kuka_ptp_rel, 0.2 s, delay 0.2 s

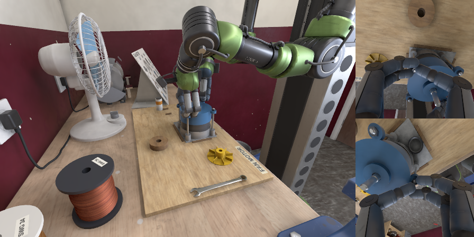R joints -31 2 109 18 -73 154, 457 47 109, 2 4 -100, -54 -84 -4, 0, tips 0 -7 128, 12 11 131, -12 -4 127. L joints -1 15 93 44 -101 104, 558 129 107, 0 -5 -100, 2 -100 5, 0, tips 0 10 128, 12 -2 129, -12 -9 131. Torso joints 749. Base. Camera 721 562 322, -27 -86 -44, -95 32 -3

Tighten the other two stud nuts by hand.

R: PTP_REL {A1 1.40, A2 5.07, A3 -6.47, A4 6.86, A5 -15.14, A6 -19.25}
R: GRIP(1.9)
R: SET_thumb({thumb_x 0.0, thumb_y -1.2, thumb_z 0.2})
R: SET_index({index_x 0.0, index_y -3.6, index_z -0.2})
R: SET_middle({middle_x 0.0, middle_y 5.8, middle_z 3.1})
L: PTP_REL {A1 -3.52, A2 -3.53, A3 4.41, A4 -15.56, A5 10.71, A6 24.51}
L: GRIP(1.7)
L: SET_thumb({thumb_x 0.0, thumb_y 1.4, thumb_z 1.1})
L: SET_index({index_x 0.0, index_y -0.7, index_z 1.0})
L: SET_middle({middle_x 0.0, middle_y 2.2, middle_z 0.1})
